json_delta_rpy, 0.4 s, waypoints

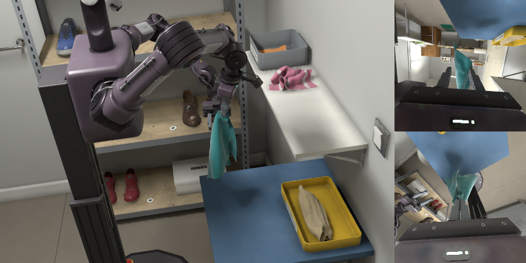R 404 -51 393, -20 9 -98, -42 -91 0, 2. L 399 158 196, -17 -96 -23, 99 -17 0, 42. Base. Camera 240 -1318 1207, 4 82 -57, 99 -12 -9

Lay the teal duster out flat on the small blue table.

{"right": {"position": {"x": 0.1, "y": -4.3, "z": 1.0}, "rotation": {"roll": -0.1, "pitch": 0.2, "yaw": 24.1}, "grip": 0.00}, "left": {"position": {"x": 2.8, "y": -15.4, "z": -0.6}}, "base": {"forward": 0.0, "left": -0.1, "turn_left": 0.0}}
